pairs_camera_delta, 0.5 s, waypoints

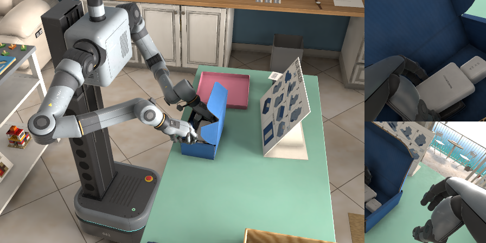R 3 70 1503, 12 62 78, 99 -4 -13, 44, tips 16 17 124, 26 77 125, 6 77 124, -13 40 67. L 108 34 1787, 2 78 62, -96 -15 22, 62, tips 16 -5 124, 27 -83 125, 6 -84 124, -14 -43 56. Base. Camera 1985, -2 -77 -64

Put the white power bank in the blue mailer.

R: position x=+0 y=+0 z=+0 grip=+32 thumb thumb_x=+0 thumb_y=-15 thumb_z=+0 index index_x=+1 index_y=+16 index_z=+0 middle middle_x=+0 middle_y=+17 middle_z=+0 ring ring_x=+0 ring_y=+0 ring_z=+0 | L: position x=+0 y=-1 z=+0 grip=+6 thumb thumb_x=+0 thumb_y=+3 thumb_z=+0 index index_x=+0 index_y=-2 index_z=+0 middle middle_x=+0 middle_y=-3 middle_z=+0 ring ring_x=+0 ring_y=+0 ring_z=+0 | base forward=+0 left=+0 turn_left=+0.0
